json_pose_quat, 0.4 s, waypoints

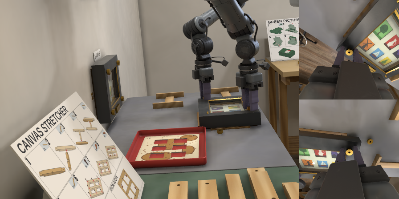R 405 -247 948, 1 0 -100, 30 -95 0, 29. L 251 -26 950, -1 0 -100, 49 -87 0, 29. Base. Camera 432 1523 1349, 11 -97 -22, -99 -9 -10
{"right": {"position": [0.405, -0.247, 0.948], "rotation": [0.002, 0.988, 0.151, 0.002], "gripper": 0.029}, "left": {"position": [0.251, -0.026, 0.950], "rotation": [0.001, 0.967, 0.254, -0.003], "gripper": 0.029}, "base": [0.000, 0.000, 0.000]}

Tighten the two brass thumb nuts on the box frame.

{"right": {"rotation": [0.001, 0.817, 0.576, 0.001]}, "left": {"position": [0.251, -0.026, 0.949], "rotation": [0.000, 0.754, 0.657, -0.002]}}
